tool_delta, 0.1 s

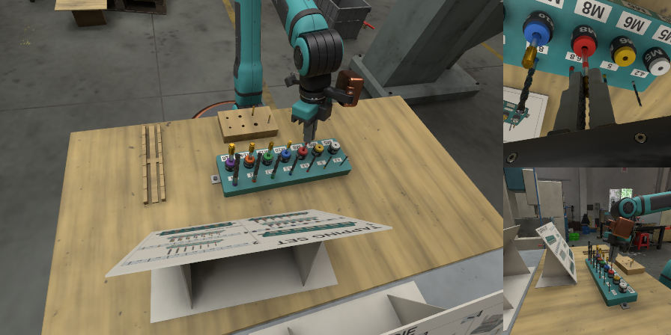R 213 508 455, 19 97 -18, 68 0 73, 6. Camera 627, 9 83 56, 99 -11 0

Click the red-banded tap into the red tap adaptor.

R502500508500500500494
